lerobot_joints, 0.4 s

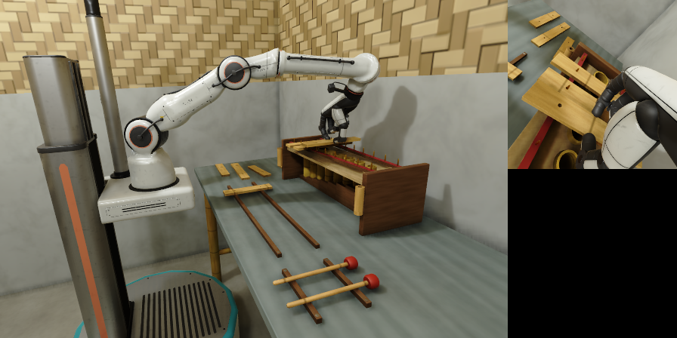R joints 18 53 43 -6 118 -148, 721 -89 198, -2 -2 -100, -1 100 -2, 18, tips 24 39 155, 25 94 156, 9 64 89, -15 61 80, -31 60 72. Torso joints 417. Base. Camera 111 -1031 434, 28 91 -29, 95 -31 -4
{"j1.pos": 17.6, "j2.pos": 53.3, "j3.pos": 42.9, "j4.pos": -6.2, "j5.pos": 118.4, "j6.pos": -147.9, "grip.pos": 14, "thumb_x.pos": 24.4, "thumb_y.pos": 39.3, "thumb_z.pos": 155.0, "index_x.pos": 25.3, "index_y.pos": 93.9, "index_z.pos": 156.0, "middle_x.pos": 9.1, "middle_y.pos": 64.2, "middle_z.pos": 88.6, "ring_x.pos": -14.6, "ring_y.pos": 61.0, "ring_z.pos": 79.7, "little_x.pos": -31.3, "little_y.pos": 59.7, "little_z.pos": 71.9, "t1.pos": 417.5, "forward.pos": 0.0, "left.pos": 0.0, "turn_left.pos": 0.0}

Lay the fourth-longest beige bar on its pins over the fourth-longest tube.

{"j1.pos": 17.6, "j2.pos": 53.6, "j3.pos": 44.1, "j4.pos": -5.3, "j5.pos": 116.5, "j6.pos": -147.7, "grip.pos": 2, "thumb_x.pos": 26.7, "thumb_y.pos": 61.2, "thumb_z.pos": 145.1, "index_x.pos": 28.1, "index_y.pos": 74.9, "index_z.pos": 148.0, "middle_x.pos": 9.1, "middle_y.pos": 64.3, "middle_z.pos": 88.6, "ring_x.pos": -14.9, "ring_y.pos": 61.4, "ring_z.pos": 79.5, "little_x.pos": -30.7, "little_y.pos": 59.7, "little_z.pos": 71.8, "t1.pos": 417.5, "forward.pos": 0.1, "left.pos": -0.2, "turn_left.pos": 0.0}
